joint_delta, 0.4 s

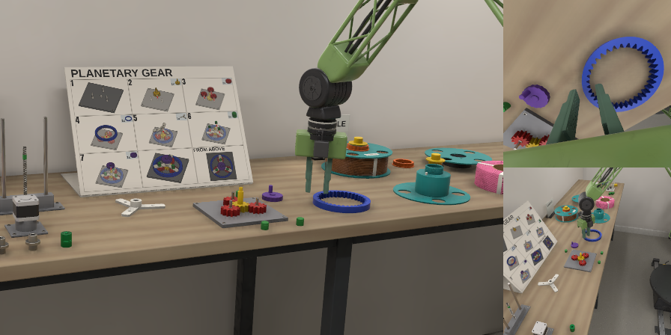R joints 8 39 105 0 36 49, 831 -111 23, 0 0 -100, -84 -54 0, 29. Torso joints 523. Base. Camera -38 1381 521, 56 -79 -25, -81 -59 6

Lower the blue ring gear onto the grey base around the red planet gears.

R500503502499496500500 B500500500
